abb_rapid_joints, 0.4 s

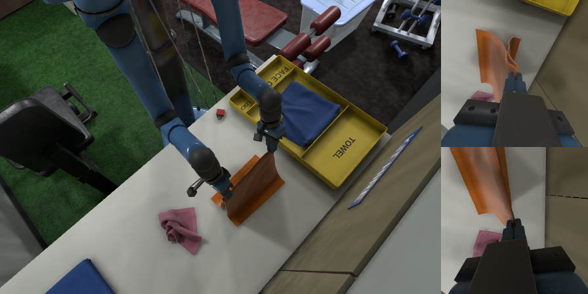R joints 10 21 106 7 -104 -98, 602 -279 252, 39 5 -92, 92 1 39, 6. L joints -26 28 94 0 -100 116, 598 -32 253, 34 -16 -93, 94 4 34, 4. Torso joints 762. Base. Camera 783 -437 1206, -31 26 -91, 70 71 -4
T_ROB_R: MoveAbsJ [9.7,20.7,105.6,6.7,-103.9,-97.8], vmax, fine, tool0;
T_ROB_R: g_MoveTo 5.9;
T_ROB_L: MoveAbsJ [-25.7,27.9,94.1,-0.4,-100.2,116.3], vmax, fine, tool0;
T_ROB_L: g_MoveTo 4.2;
Set_torso [762.0];
Set_base [0.0,0.0,0.0];

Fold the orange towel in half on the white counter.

T_ROB_R: MoveAbsJ [8.7,23.5,105.5,7.6,-101.7,-95.8], vmax, fine, tool0;
T_ROB_R: g_MoveTo 7.3;
T_ROB_L: MoveAbsJ [-23.5,30.2,94.4,0.1,-98.1,113.6], vmax, fine, tool0;
T_ROB_L: g_MoveTo 1.9;
